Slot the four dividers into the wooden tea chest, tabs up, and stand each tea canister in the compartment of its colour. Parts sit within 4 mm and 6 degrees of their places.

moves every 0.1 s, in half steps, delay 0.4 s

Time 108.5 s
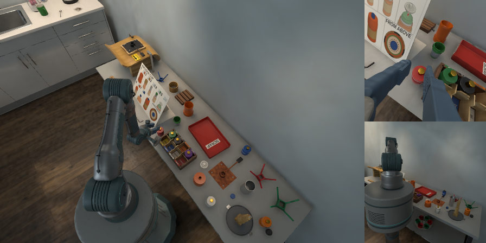C558 R467786414542566562583499445033e439649380

R503498495
R503498493
hold
hold
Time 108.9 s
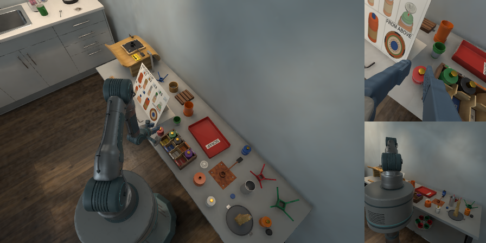C558 R466786414542566563583499445033e439649380

hold
R511510505
R520524514
R526536521
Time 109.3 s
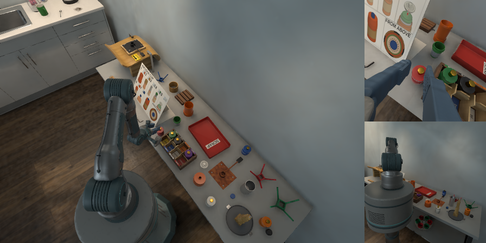C558 R467786414542566563583499445033e440650380

R525538523
R518532517
R509520513
R502508505
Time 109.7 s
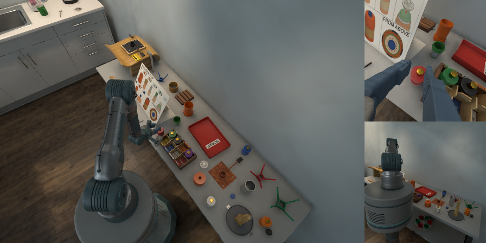C558 R469789415542566563583499445033e442652381

hold
R500498496502500501500
R501498498502500501467
R501498498
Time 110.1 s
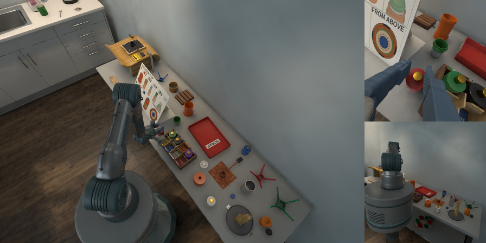C558 R473796420542566563583499445033e446659382

hold
hold
hold
hold
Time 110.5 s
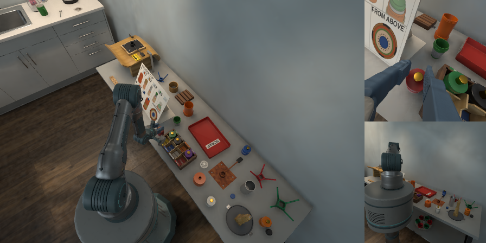C558 R473797420542565563583500445030e446660382

hold
hold
R499496497
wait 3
R499474497
R499450497500502500500
R502420496500508500500
R504402495501516498500
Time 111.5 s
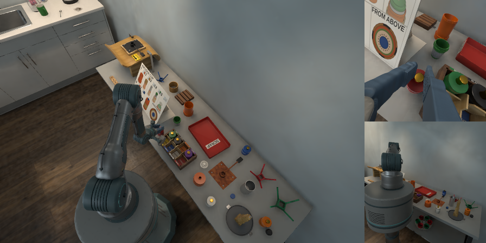C558 R472797420542565563583500445019e446660382

R511398485503524497500
R522408473503532497500
R536428451503536499500
R549448432501538498500
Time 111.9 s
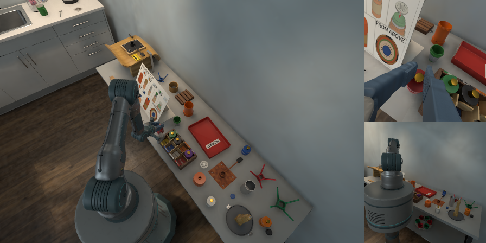C558 R473785420544565562581500442019e444651380

R561468416501536498500
R567480408501534498500
R569490404501532498500
R569496404499530497500
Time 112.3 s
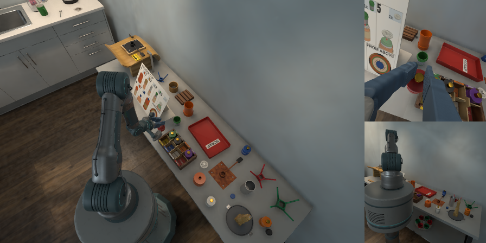C558 R478768413557564551566500425019e440634373

R566500405498528499500
R564502404500528500500
R561504401499530502500
R559506402499530502500
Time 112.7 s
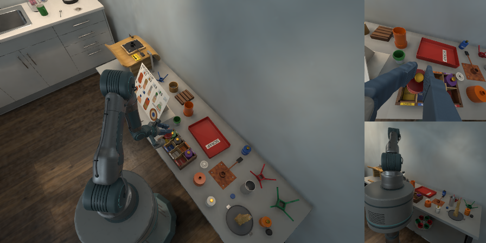C558 R491765394568563536547500412019e446629371

R549512408499528502500
R540520419499524502500
R524528443497518501500
R511530467497512501500
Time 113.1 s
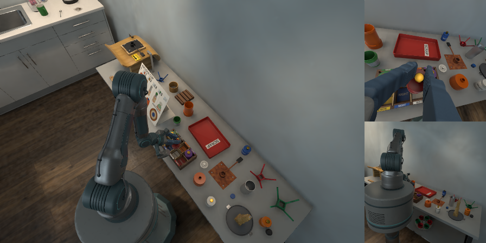C558 R504766375574564521528500404019e457630369

R501520487500506500500
hold
hold
R501496498
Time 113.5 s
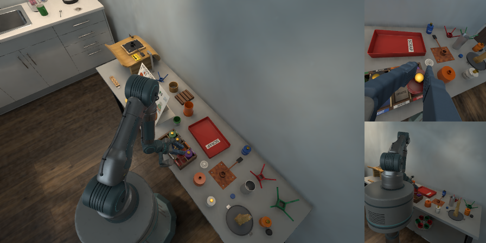C558 R511771361575565509513499401019e467635369

R502500496
R503516493
R505536489
R504554491
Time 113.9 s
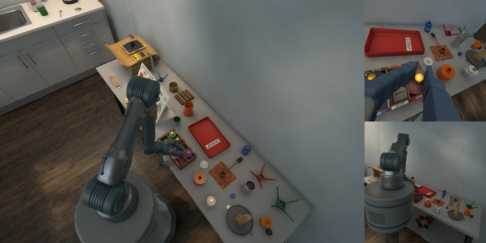C558 R511773360575565508512499401019e468638370

R503564495
R499566497
R499558497
R499542497
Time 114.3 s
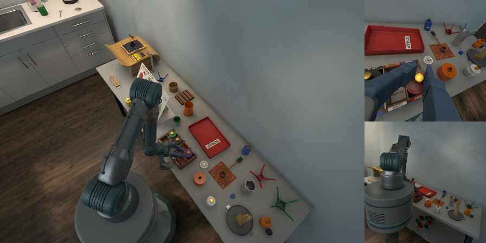C558 R512778359575565508511499401019e470642371

R499528497
R499514497
hold
hold
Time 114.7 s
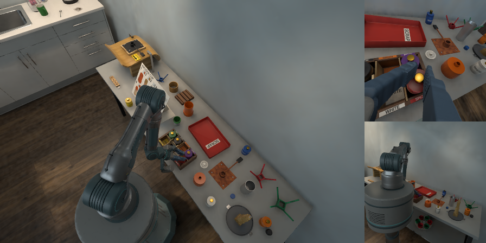C558 R513791359576565508512499401019e472657376

R499500497499500502510
hold
R499498497500500500500
hold
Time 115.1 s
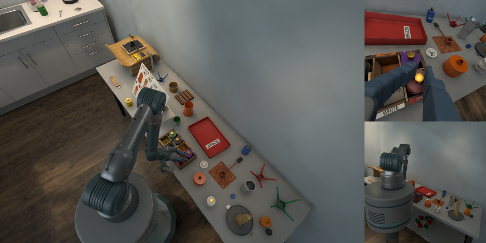C558 R513794359576565508512499401019e473661376

hold
R499498497
hold
hold
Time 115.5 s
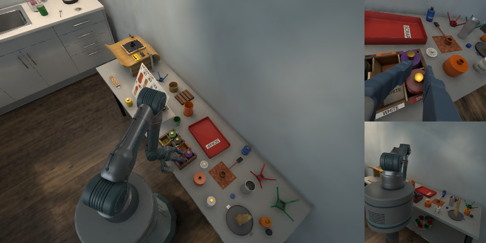C558 R513794359575565508512499401029e473661376

R499476497
R499454493500502500503
R504438482500506500500
R514438469500512500500
R533450447501520498500
R550468426501528498500
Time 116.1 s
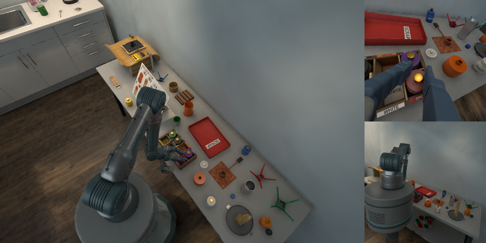C558 R512791358575565508512499401029e472660376

R559486411500530500500
R559494406500526500500
R558498403500524500500
R554500402500522500500
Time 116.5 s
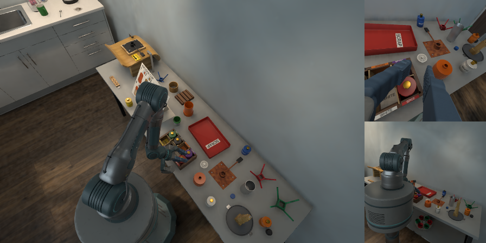C558 R517781350576565500501499400032e475647371

R552502403500522500500
R550502402500520500500
R545500402500518500500
R542500400502518501500
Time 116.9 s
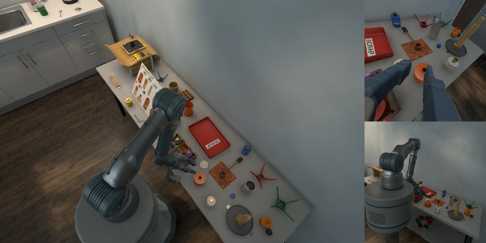C558 R529780331574566486482500402032e493646361

R537506405502516501500
R537512416501512503500
R530520441499508502500
R520520467500506500500
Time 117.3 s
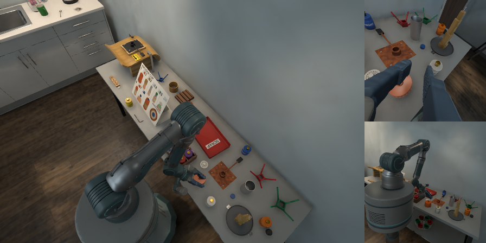C558 R539781311571566476469500405032e511647344

R508514488
hold
hold
hold
